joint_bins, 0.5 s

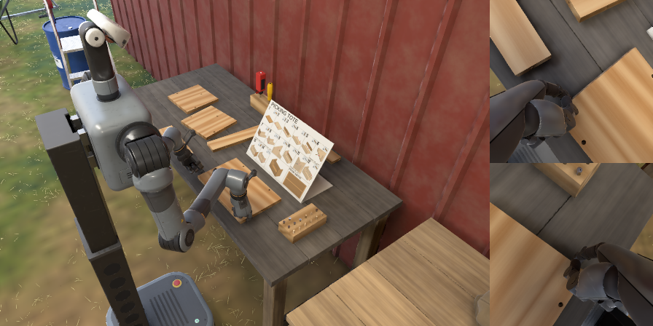R joints -1 14 -38 96 13 -82 125, 422 -64 834, 0 67 -74, 8 -74 -67, 0, tips 36 77 94, 29 110 121, 6 40 65, -13 38 59. L joints -12 54 -44 109 25 -38 139, 390 212 834, 26 -78 -57, -20 -62 76, 0, tips 35 -78 94, 29 -108 121, 6 -41 65, -13 -37 60. Torso joints 838. Base. Camera -111 -1044 2048, 38 65 -66, 86 -51 -1

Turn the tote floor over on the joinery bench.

132 130 116 128 128 130 142 0 128 128 128 128 130 128 128 128 128 128 128 128 127 149 130 125 152 145 113 0 128 128 128 129 127 128 128 128 128 128 128 128 128 128 128 128
